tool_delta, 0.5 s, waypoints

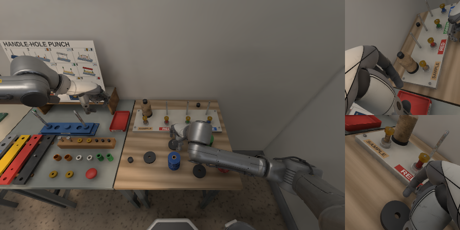R 8 620 377, -19 98 -7, -34 0 94, 42, tips 12 11 130, 16 91 132, 7 47 80, -11 44 71. L -298 425 414, 0 100 0, -71 0 -71, 12, tips 16 -31 122, 18 -71 123, 7 -47 80, -11 -43 71. Base. Head 0 48. Camera 648, 0 74 67, 100 0 0

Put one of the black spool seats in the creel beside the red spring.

R496499517500501499498t500502498i500498498m500500500r500500500 L500500500500500500501t500500500i500500500m499500500r500500499 B500500500
